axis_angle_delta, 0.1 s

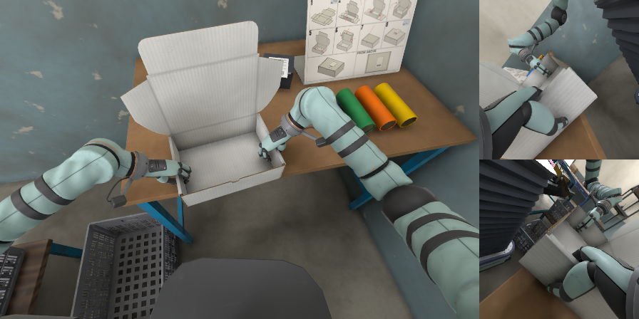R 469 -75 820, 1 -2 -100, -30 95 -2, 3, tips 12 25 104, 18 40 104, 5 41 105. L 381 179 825, 6 -12 -99, -37 92 -13, 5, tips 12 -37 102, 18 -54 105, 4 -55 105. Base. Head 2 50. Camera 142 3 1335, 53 2 -85, 3 -100 0

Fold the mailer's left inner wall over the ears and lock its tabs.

right position: -0.1 0.1 -0.5; rotation: 0.63 0.75 0.21 0.3; gripper: 0.0; thumb: 0.3 3.1 -1.4; index: -0.2 -1.2 -0.7; middle: -0.1 -0.5 -0.2
left position: 0.0 0.0 -0.2; rotation: 0.63 0.78 0.00 0.7; gripper: 0.7; thumb: 0.0 0.2 0.0; index: 0.0 0.0 0.0; middle: 0.0 -0.2 0.0
base: 0.0 0.0 0.0
